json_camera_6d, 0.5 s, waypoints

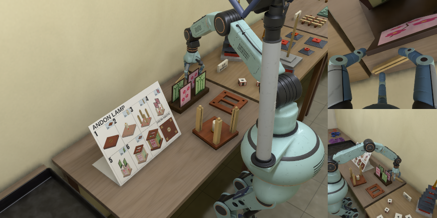R 160 -210 1869, 2 77 64, -100 0 3, 81, tips 0 -48 147, 43 25 147, -42 24 147. Base. Camera 1104, -2 -77 -63
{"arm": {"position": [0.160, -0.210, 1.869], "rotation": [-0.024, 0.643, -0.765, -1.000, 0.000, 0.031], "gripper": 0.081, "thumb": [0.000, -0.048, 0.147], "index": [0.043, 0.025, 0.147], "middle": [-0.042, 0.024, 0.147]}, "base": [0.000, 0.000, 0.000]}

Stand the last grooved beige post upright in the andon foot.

{"arm": {"position": [0.152, -0.229, 1.915], "rotation": [-0.478, 0.669, -0.569, -0.874, -0.296, 0.387], "gripper": 0.043, "thumb": [0.000, -0.030, 0.147], "index": [0.026, 0.015, 0.147], "middle": [-0.026, 0.015, 0.147]}, "base": [0.000, 0.000, 0.000]}
